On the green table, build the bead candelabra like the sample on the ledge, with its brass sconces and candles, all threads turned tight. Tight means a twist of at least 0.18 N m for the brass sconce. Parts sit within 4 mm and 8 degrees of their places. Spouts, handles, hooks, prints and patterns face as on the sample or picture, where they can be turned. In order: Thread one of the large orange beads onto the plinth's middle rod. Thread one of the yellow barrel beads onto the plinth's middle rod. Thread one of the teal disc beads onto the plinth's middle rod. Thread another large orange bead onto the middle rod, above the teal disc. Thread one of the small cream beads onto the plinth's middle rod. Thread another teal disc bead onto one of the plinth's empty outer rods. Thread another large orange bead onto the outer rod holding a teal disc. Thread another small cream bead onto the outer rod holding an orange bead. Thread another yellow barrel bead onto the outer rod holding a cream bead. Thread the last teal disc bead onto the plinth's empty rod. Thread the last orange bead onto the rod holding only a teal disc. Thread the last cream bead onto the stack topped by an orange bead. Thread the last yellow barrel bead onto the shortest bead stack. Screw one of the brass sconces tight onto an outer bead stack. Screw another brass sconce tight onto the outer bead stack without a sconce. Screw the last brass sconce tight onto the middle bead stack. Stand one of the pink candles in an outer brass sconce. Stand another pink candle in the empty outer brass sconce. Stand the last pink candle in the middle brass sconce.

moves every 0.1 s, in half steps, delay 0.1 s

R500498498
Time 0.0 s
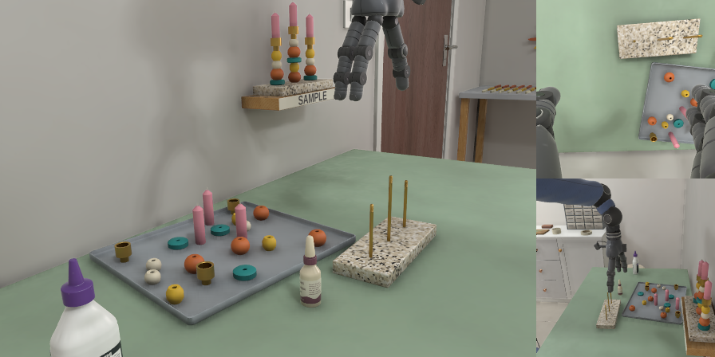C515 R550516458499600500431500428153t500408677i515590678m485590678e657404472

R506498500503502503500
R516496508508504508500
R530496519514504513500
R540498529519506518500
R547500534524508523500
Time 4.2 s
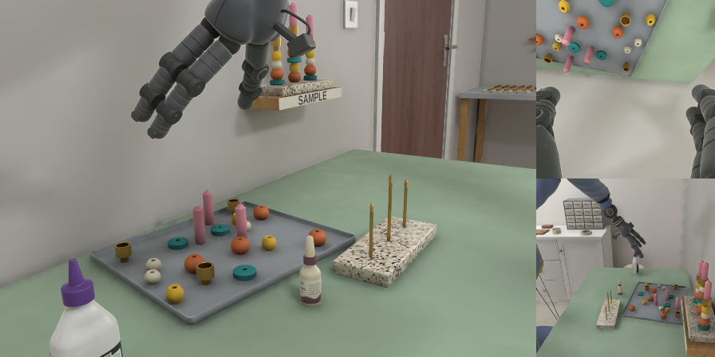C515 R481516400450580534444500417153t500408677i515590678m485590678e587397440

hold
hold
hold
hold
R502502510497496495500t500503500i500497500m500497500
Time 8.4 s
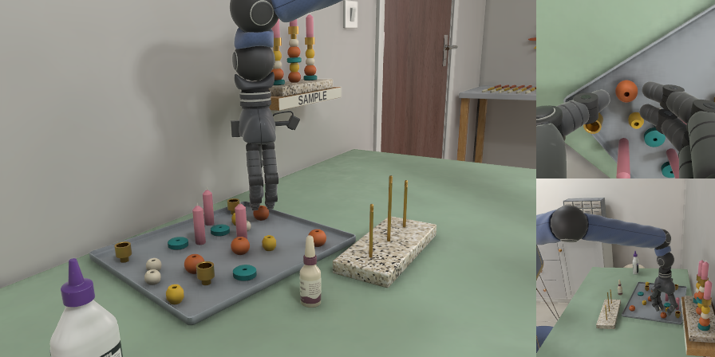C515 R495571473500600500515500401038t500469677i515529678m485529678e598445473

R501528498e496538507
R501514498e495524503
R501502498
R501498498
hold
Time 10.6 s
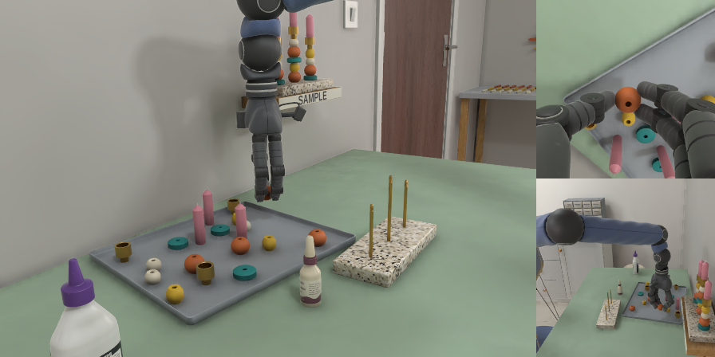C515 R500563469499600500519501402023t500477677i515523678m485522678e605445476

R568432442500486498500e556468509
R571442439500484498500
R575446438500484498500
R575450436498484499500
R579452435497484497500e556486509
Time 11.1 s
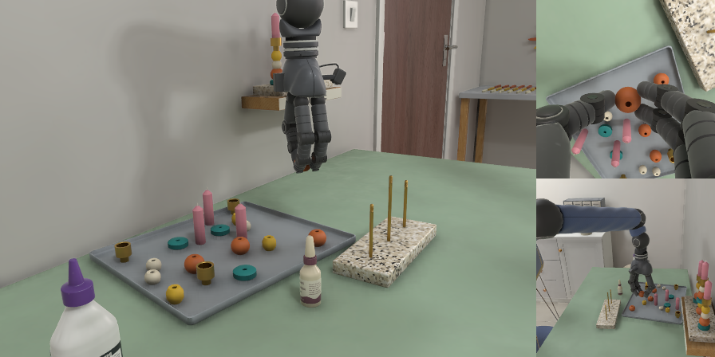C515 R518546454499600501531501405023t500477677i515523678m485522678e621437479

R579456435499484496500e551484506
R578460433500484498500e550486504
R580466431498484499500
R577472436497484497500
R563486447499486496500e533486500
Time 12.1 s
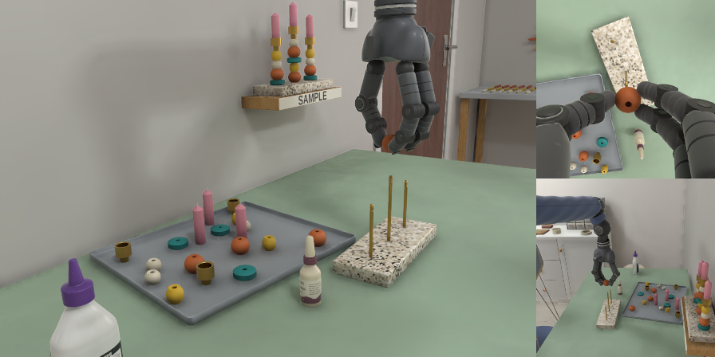C515 R549534429500600500552500415023t500477677i515523678m485522678e642428479

R500512498
R499528496
R500536498
R501532498
R501524498
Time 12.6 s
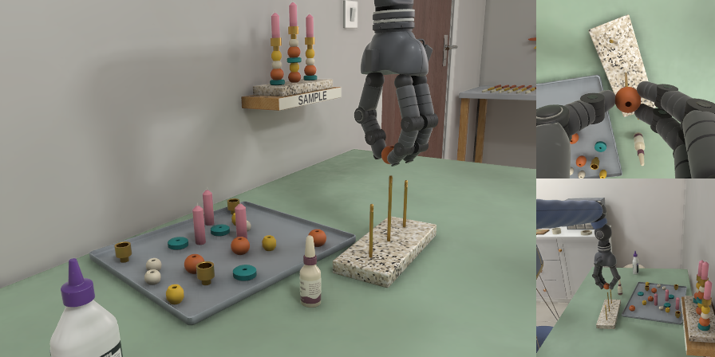C515 R549541429500600500552500415023t500477677i515523678m485522678e640432480

R501516496
R501510498
R501506498
R501502498
hold
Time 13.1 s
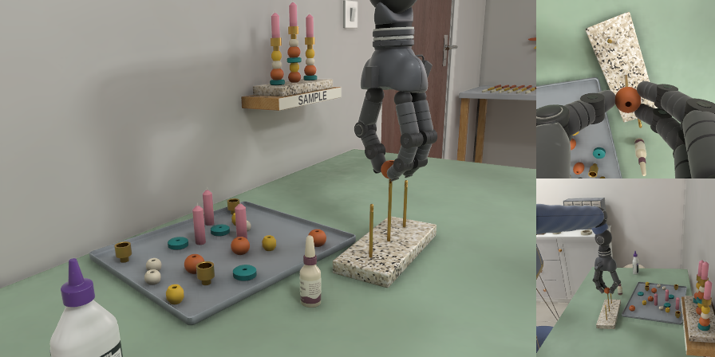C515 R549545429500600500552500415023t500477677i515523678m485522678e640434481

hold
R500528498e495512503
R500560498e485526508
R501572498e486532510
R501566498
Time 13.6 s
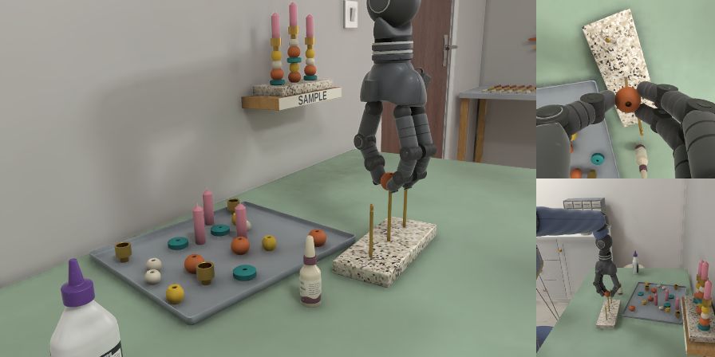C515 R549554429501600500552499415023t500477677i515523678m485522678e636437482

R501558498
R503550497
R501542498
R501534498
R501522498
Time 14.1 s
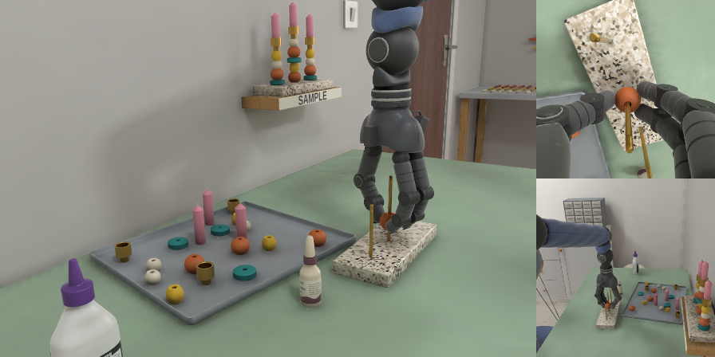C515 R549569429500600500552500415023t500477677i515522678m485522678e632445483

R501510498
R501502498
hold
hold
R500500498t500502499i500498499m500498499
Rt500500499i500499500m500499500
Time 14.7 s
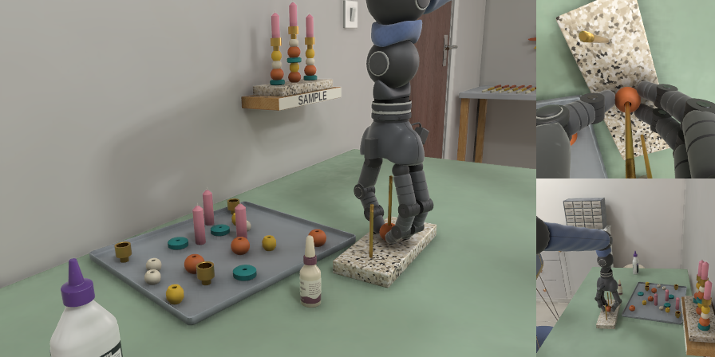C515 R549572429500600500552500415023t500477677i515522678m485522678e632446484

Rt500498500i500502500m500502500
R501494498t500497500i500503500m500503500
R501486498t500497500i500504500m500504500e506490499
R501476498i500502500e508488498
R500454498t500499500m500501500e514484499
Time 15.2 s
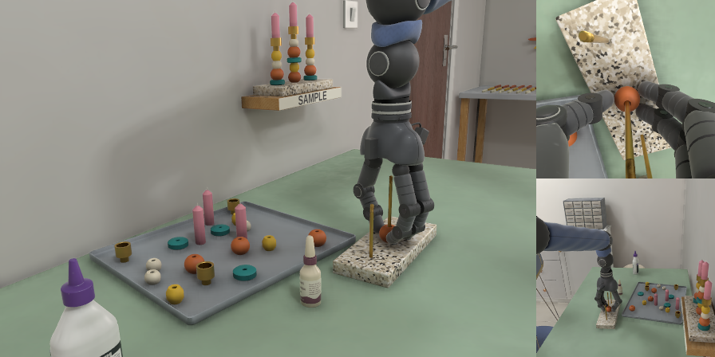C515 R549571429500600500552500415029t500474677i515525678m485525678e632445483

R500432498e522476497
R500410498e527464493
R498398499e524458490
R482398509500488500500
R460414520500474500500
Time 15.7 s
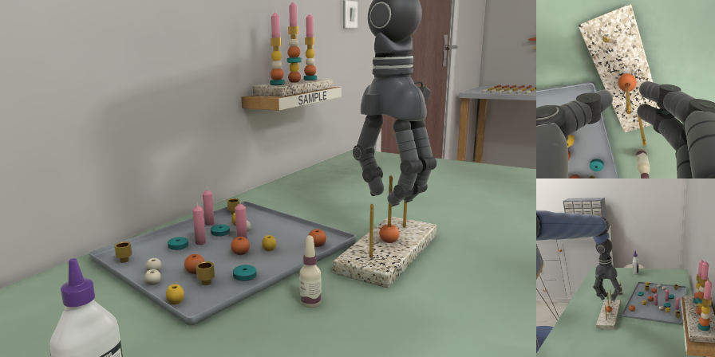C515 R548550429499600500553500415031t500473677i515526678m485526678e639434481

R433450535501458498500e463470484
R414486544501446498500e440478482
R405508548500442500500e432490484
R407520550500442502500e433500486
R413530548502442501500e430504484
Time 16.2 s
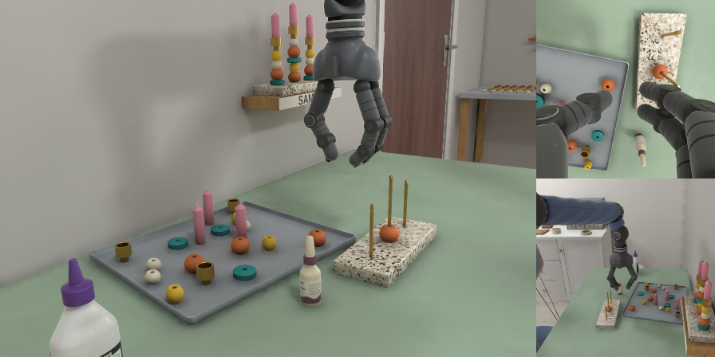C515 R527542441501600499584499446031t500473677i515526678m485526678e624428476

R413536548502442501500e425508481
R413538548500444502500e425512481
R413542548501444504500e425516479
R415546546501446504500e429538487
R416550545501446504500e427554489
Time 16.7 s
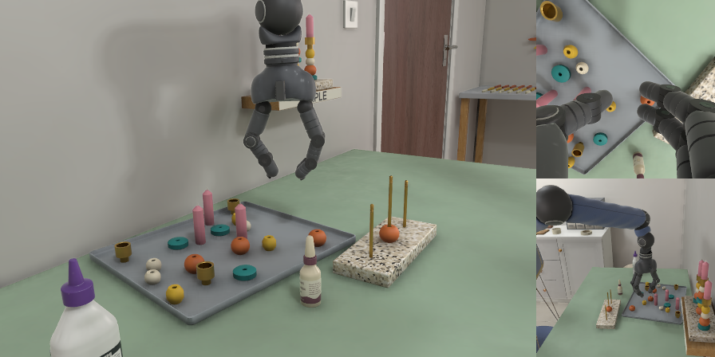C515 R506552453501600499600499492031t500473677i515526678m485526678e607430471

R420554544503450503500e426552485
R426554541503452503500e431560486
R444548530503462503500e446558491
R464540519501476504500e463542493
R482522509500488502500
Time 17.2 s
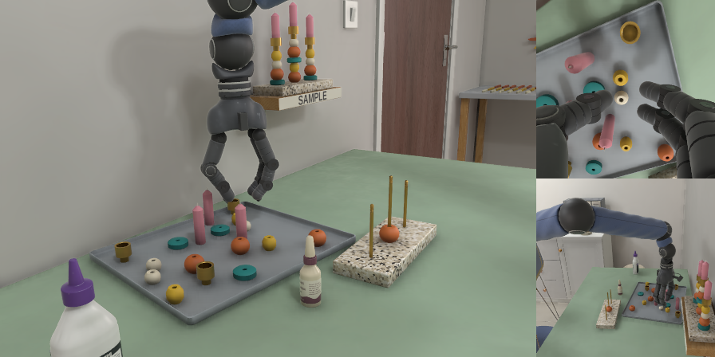C515 R486566464501600499594499535031t500473677i515526678m485526678e589443467

R496506501502496501500
hold
hold
R500510498
R500526498
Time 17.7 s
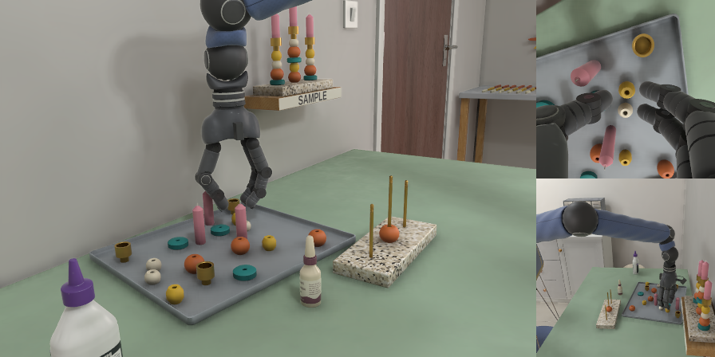C515 R483569466500600500591500540031t500473677i515526678m485526678e586444466

R501532498
R501528498e496536507
R501518498e500538510
R501510498e500534508
Re497522503
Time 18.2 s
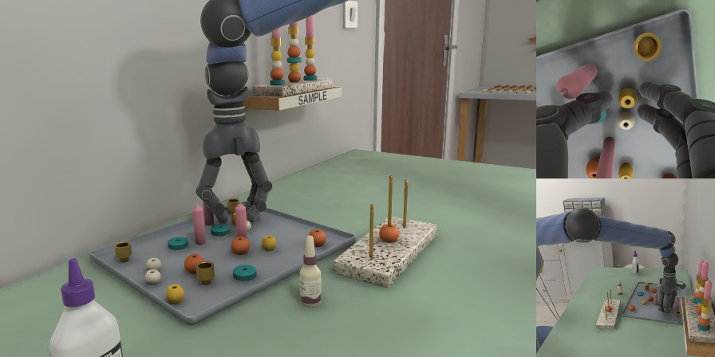C515 R483576466500600500591500540031t500473677i515526678m485526678e586451468

hold
R501498498
hold
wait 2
Rt500505500i500494500m500494500
hold
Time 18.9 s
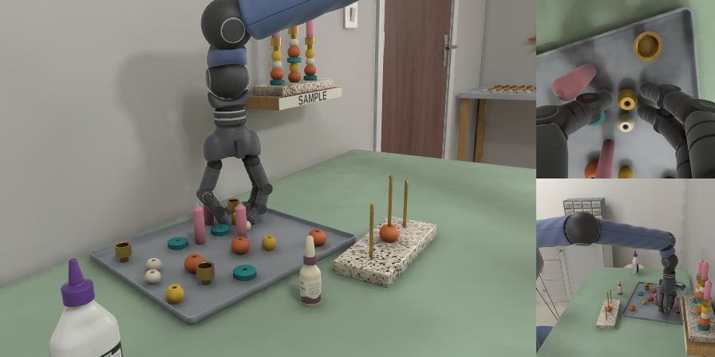C515 R483577466500600500591500540031t500473677i515526678m485526678e586453469

Rt500505500i500494500
Rt500505500i500494500m500494500
Rt500505500i500494500m500494500
Rt500505500i500494500m500494500
Rt500501499i500498499m500499499
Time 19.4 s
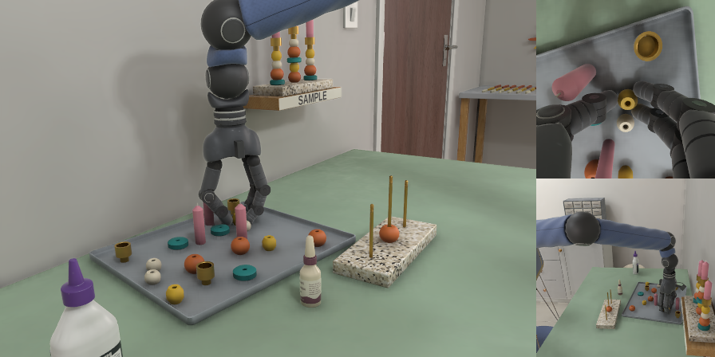C515 R483577466500600500591500540016t500480677i515517679m485518679e586453469

Rt500504498i500497498m500497498
R500492498t500505498
R500486498i500497499
R503470497500502500500
R511452493500506500500m500497499
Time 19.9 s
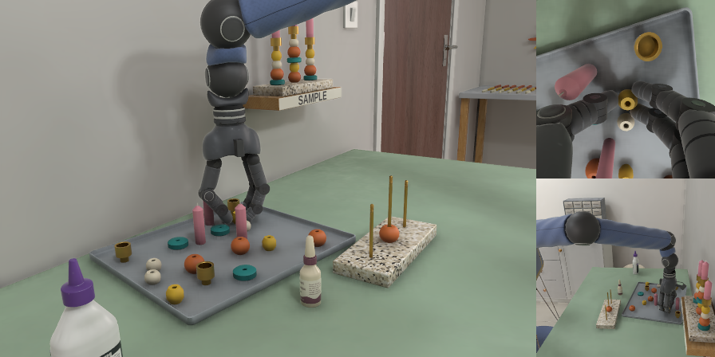C515 R483576466500600500591500540014t500480677i515517678m485517678e586452468

R525436484500516500500
R549432471500532500500
R567436463500544500500e560478524
R574440457500550500500e566480525
R577444454500554498500e560468516
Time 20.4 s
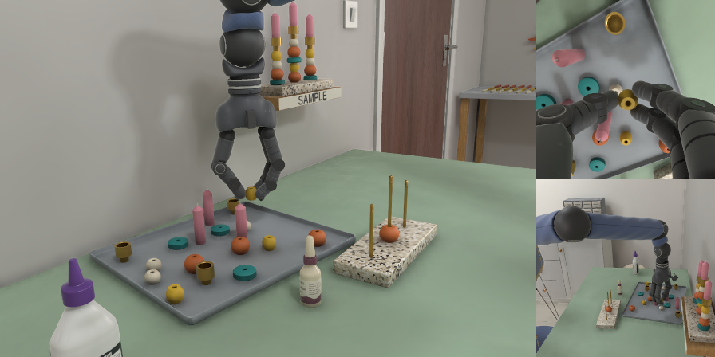C515 R493561460499600500598501519014t500481677i515517678m485517678e598446473

R579450454500556498500e559464512
R581452453500554498500e559470512
R583454453499556496500e560464508
R583456453497556497500e559466506
R583458451498558499500e563484511
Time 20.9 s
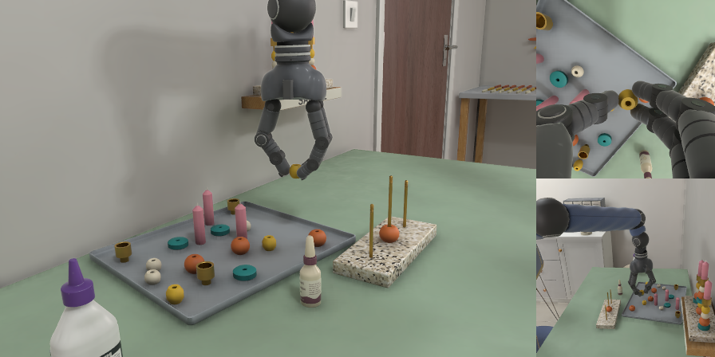C515 R514548449499600501595501469014t500481677i515517678m485517678e616436477

R583460453500558498500e562498516
R583462453499556496500e557502513
R583466451499556496500e554502511
R583470451500556498500e556506511
R572476457500550498500e549498506
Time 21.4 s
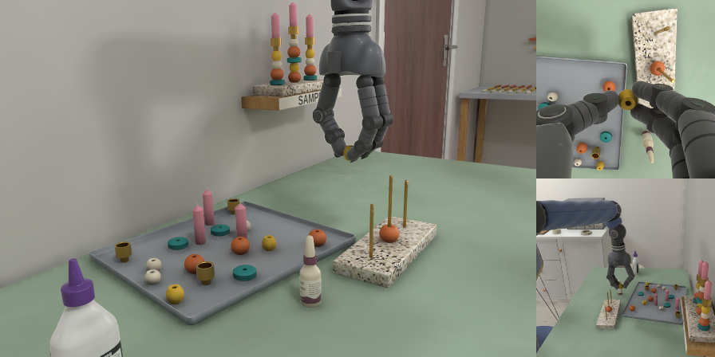C515 R539538435499600501562501421014t500481677i515517678m485517678e637433480

R556492468497538497500e535486500
R534498479497524497500e522484497
R514498488500510498500e510494500
R503498495e502502501
R501498498500500498500e503504503
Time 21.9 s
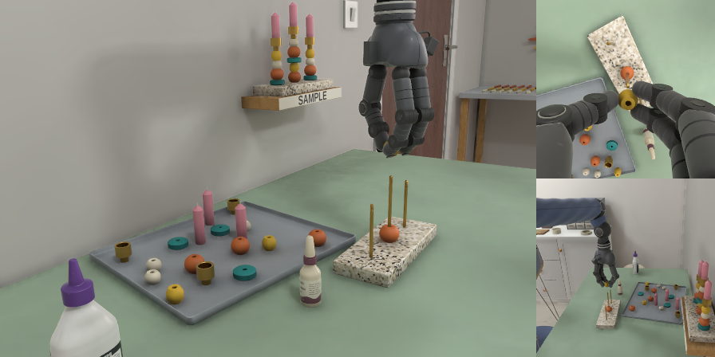C515 R549536429500600501541501409014t500481677i515517678m485517678e642430480

Re502502501
hold
hold
R501514498
R501532498
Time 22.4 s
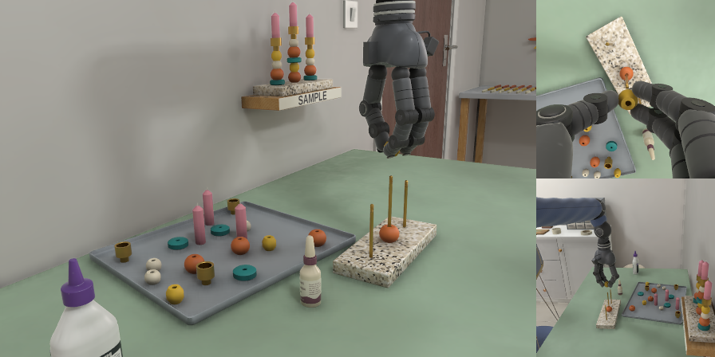C515 R549536429500600500541500409014t500481677i515517678m485517678e641430480

R501536498
R501528498
R501520498
R501512498
hold
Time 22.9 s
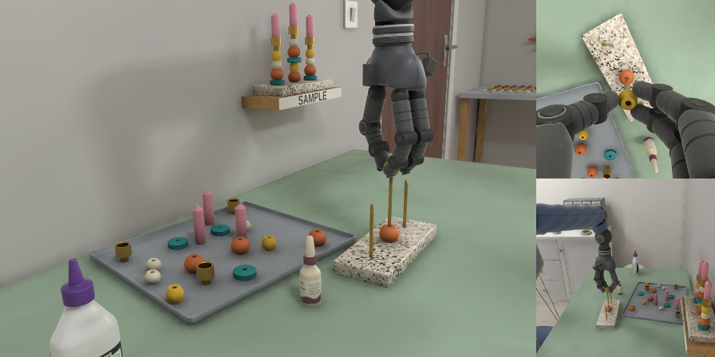C515 R549545429501600500541500409014t500481677i515517678m485517678e639434481

hold
hold
R499528496
R499556496e492526510
R502566500e490530509
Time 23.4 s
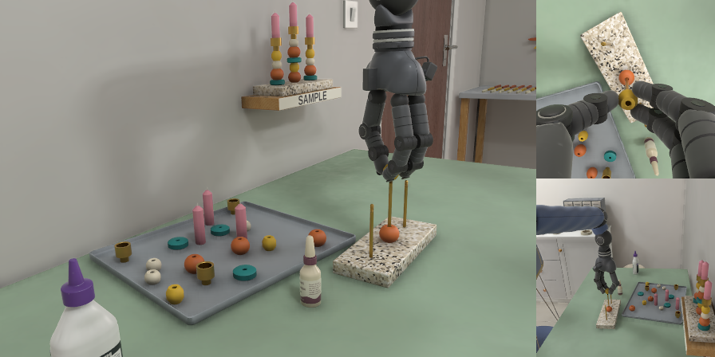C515 R549550429501600500541500409014t500481677i515517678m485517678e637437482

R501556498e492530510
R503546497e496526509
R501538498e498522507
R501526498e500520506
R500514498e501514506
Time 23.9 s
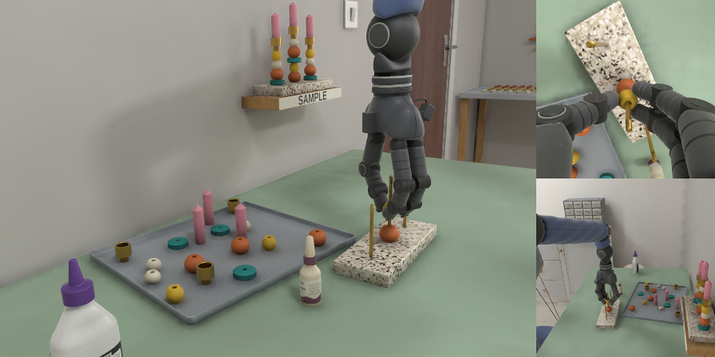C515 R549564429501600500541500409014t500481677i515517678m485517678e634442483

R501504498e503508503
R501500498e507506504
Re507502502
hold
hold
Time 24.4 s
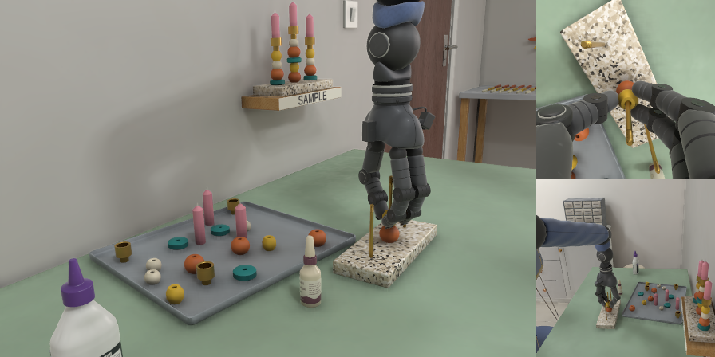C515 R549565429500600500541500409014t500481677i515517678m485517678e634443483

R501498498t500503499m500498500
R501500498t500501500i500499500m500499500
Rt500499500i500501500m500501500
R500496498t500498500i500502500m500502500
R500488498t500497500i500504500m500504500
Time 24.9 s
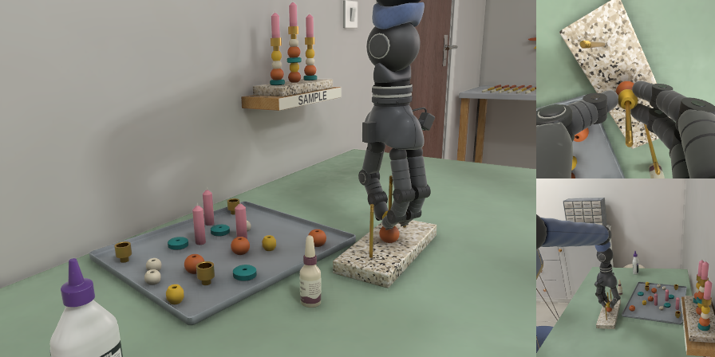C515 R549566429500600500541500409016t500479677i515518679m485518678e634443483

R501476498t500496500i500505500m500505500
R501450498t500489500i500513500m500512500
R498426499t500491500i500511500m500510500
R487408499i500508500e514460490
R471406501500500500500e501454485
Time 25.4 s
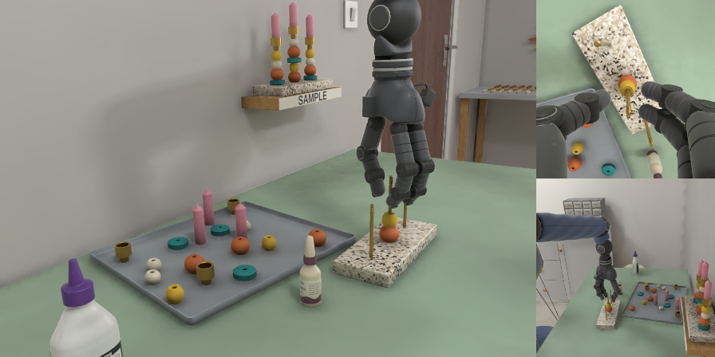C515 R548554429500600500541500409038t500469677i515529679m485529678e637439482

R439428505e467460481
R410464510e433472478
R394494514e414484476
R392512512e410498477
R400526510e414506478
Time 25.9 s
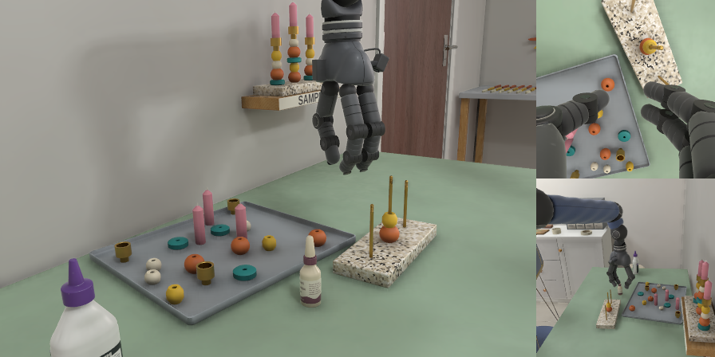C515 R525543432501600500541499409040t500468677i515531679m485531678e620429475

R408536510
R430538509
R454536505
R480522501
R494506500
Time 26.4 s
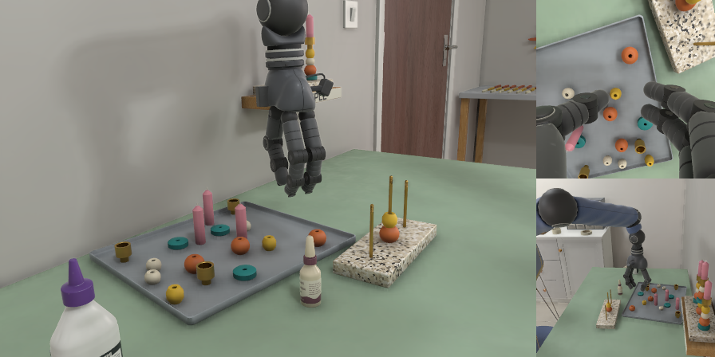C515 R508552434501600500541499409040t500468677i515531679m485531678e605432471

hold
hold
Rt500499500
Rt500491503i500508502m500509502
Rt500474506i500526505m500528505
Rt500453503i500547502m500542503
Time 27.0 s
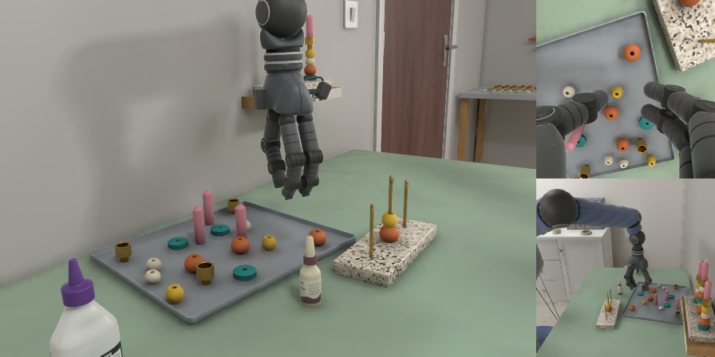C515 R508552435500600500541500409048t500464678i515534680m485535679e604433471

Rt500450497i500549498m500550498
R501496498i500533496m500536495
Rt500482495i500519495m500521495
Rt500493497
hold
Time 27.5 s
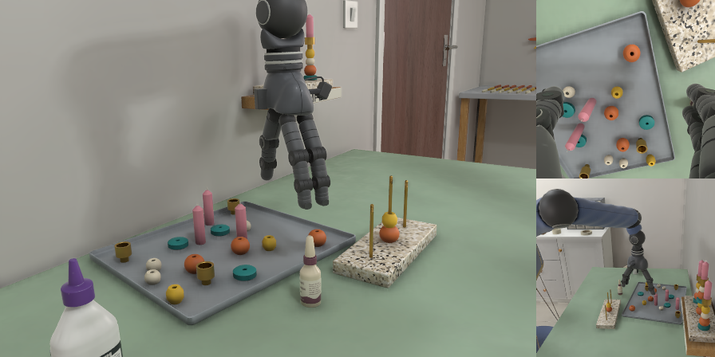C515 R508552435500600500541500409153t500411678i515586680m485588679e605433471

R501494498t500503500i500497500m500497500
R498478499t500512500i500488500m500488500
R491462498t500513500i500488500
R471464501t500511499i500490499m500489499e482484486
R451476504t500507499i500490499m500490499e464488480
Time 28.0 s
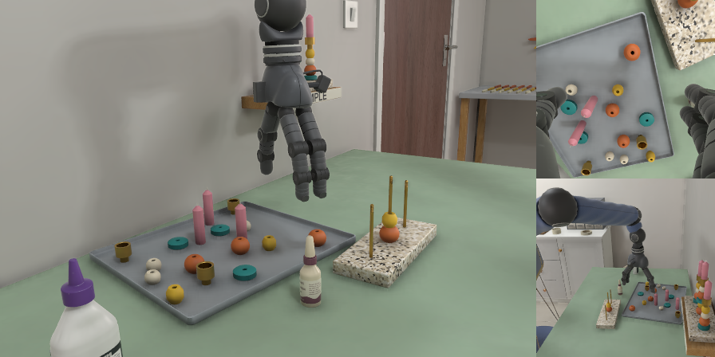C515 R507548435500600500541500409139t500419677i515579679m485580679e605431471

R439492505t500506500i500489500m500489500e451500477
R438506507t500505500i500488500m500488500e447508478
R440512507t500506500i500487500m500487500e447512478
R442514506t500507500i500488500m500488500
R444520506t500508500i500488500m500488500
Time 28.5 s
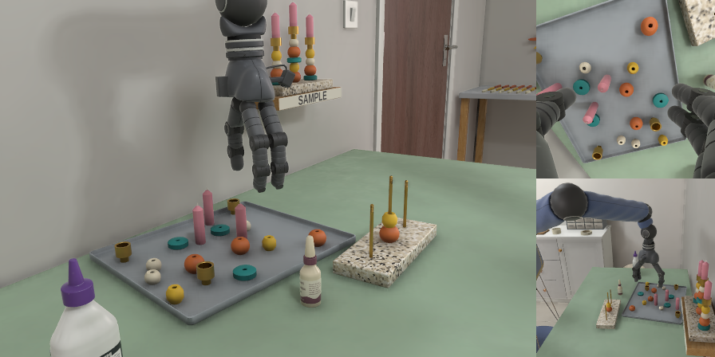C515 R492547437501600500541499409113t500429677i515564678m485564678e592430464

R444520506t500509500i500488500m500488500
R444524506t500509500i500488497m500488497
R446526505t500509500i500488492m500488492
R446530505t500509500i500487486m500488487e451524475
R448530505t500510500i500488485m500488485
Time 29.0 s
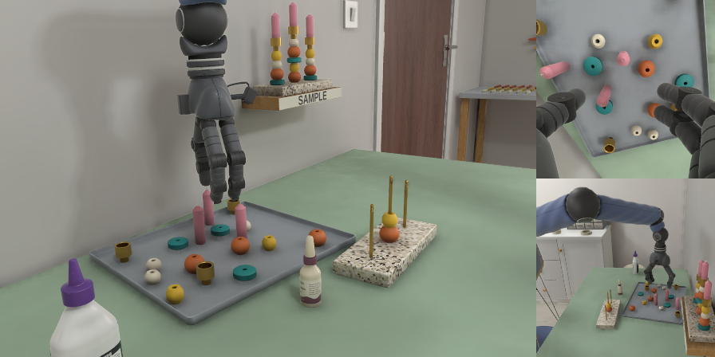C515 R476554439501600500541499409081t500441677i515545675m485545675e578435458

R450534504t500510497i500490490m500490490
R453536503t500512490i500497495m500497494
R457542502t500512485i500498498m500497498
R464544503t500512485i500498499
R473546500t500510494
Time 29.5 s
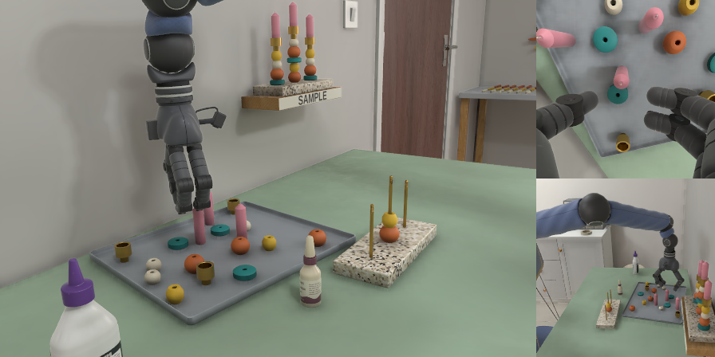C515 R463565441501600500541499409051t500459668i515532660m485532660e566443451

R484540500t500506503i500492498m500493498
R494522500t500497503i500499500m500499500
Rt500499497
Rt500500495i500503501
Rt500503496
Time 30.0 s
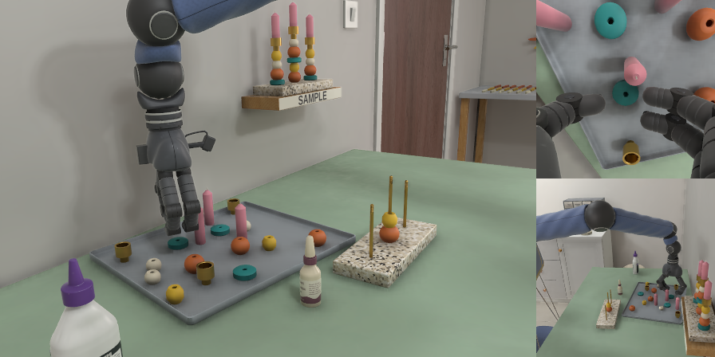C515 R458573441500600500541500409041t500465661i515529660m485529660e561449449

R501500498t500501499i500499500m500498500
R501514498t500502499i500501500m500501500
R504528499e494522500
R504534499e491524498
R501530498e493520498
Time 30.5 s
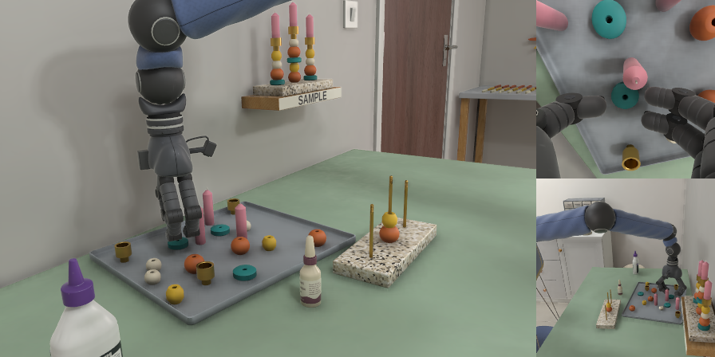C515 R458577441500600500541500409039t500468659i515530660m485530660e561451449

R501522498
R501512498
hold
hold
hold
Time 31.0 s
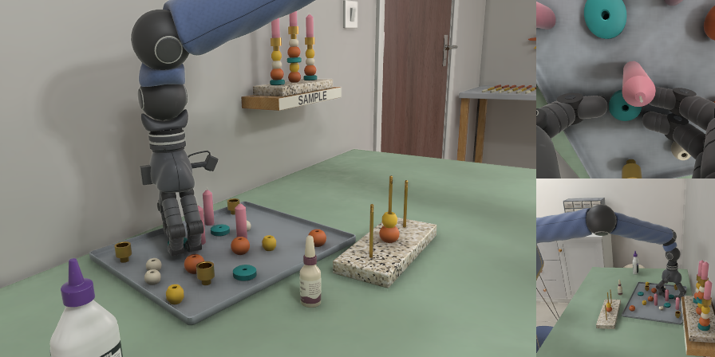C515 R459582441500600500541500409039t500468658i515530660m485530660e560453449

hold
R501492498m500500501
R501486498
R500486498
hold
R501496498
hold
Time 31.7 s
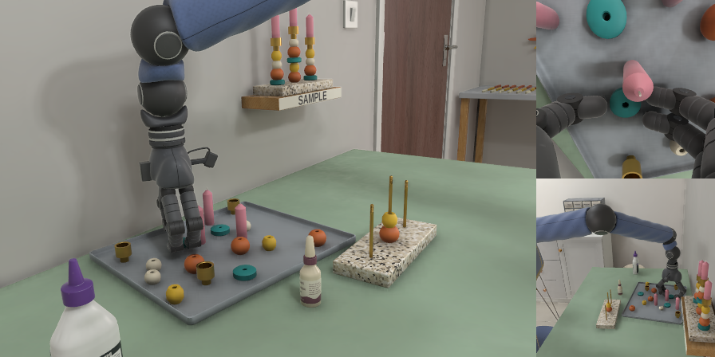C515 R459581441500600500541500409040t500468658i515530660m485530661e560452449

Rt500504500i500496500m500495499
Rt500505500i500495500
Rm500495499
Rt500503500i500495500m500495500
Rt500502500i500495500m500495500
Rt500502500
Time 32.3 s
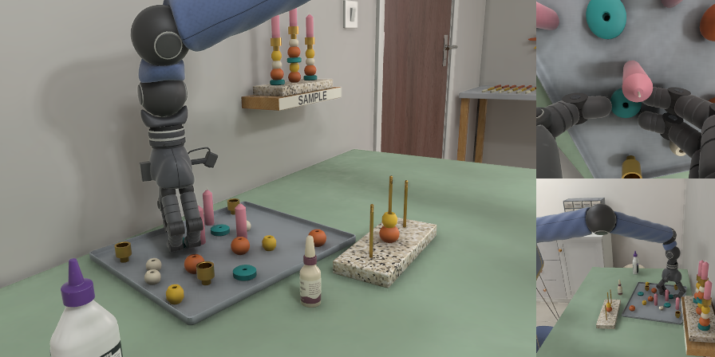C515 R459581441500600500541500409029t500473658i515524660m485524660e560452449

Rt500503500i500495500m500495500
Rt500499500i500499500m500499500
Rt500501499i500498499m500498499
Rt500502498
Rt500504499i500497499m500497499
R501490498t500504499
R501478498
R500456498
